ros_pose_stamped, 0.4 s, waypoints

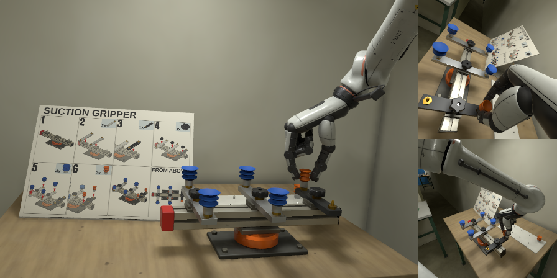R 519 -232 151, -1 0 -100, 70 71 -1, 10, tips 21 44 177, 22 88 178, 9 64 89, -15 61 79, -31 60 72. Base. Camera -34 497 363, 78 -60 -16, -60 -80 6
pose: {position: {x: 0.5193, y: -0.2324, z: 0.1510}, orientation: {x: -0.378, y: -0.926, z: 0.004, w: 0.003}}
gripper: {position: 0.0103}
thumb: {thumb_x: 0.0214, thumb_y: 0.0443, thumb_z: 0.1768}
index: {index_x: 0.0217, index_y: 0.0880, index_z: 0.1783}
middle: {middle_x: 0.0091, middle_y: 0.0638, middle_z: 0.0889}
ring: {ring_x: -0.0148, ring_y: 0.0613, ring_z: 0.0793}
little: {little_x: -0.0312, little_y: 0.0596, little_z: 0.0720}
base: {forward: 0.0000, left: 0.0000, turn_left: 0.000}

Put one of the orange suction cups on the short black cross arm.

pose: {position: {x: 0.5195, y: -0.2323, z: 0.1511}, orientation: {x: -0.378, y: -0.926, z: 0.004, w: 0.003}}
gripper: {position: 0.0122}
thumb: {thumb_x: 0.0215, thumb_y: 0.0432, thumb_z: 0.1768}
index: {index_x: 0.0218, index_y: 0.0895, index_z: 0.1787}
middle: {middle_x: 0.0090, middle_y: 0.0633, middle_z: 0.0894}
ring: {ring_x: -0.0147, ring_y: 0.0611, ring_z: 0.0793}
little: {little_x: -0.0303, little_y: 0.0591, little_z: 0.0725}
base: {forward: 0.0001, left: 0.0001, turn_left: 0.000}
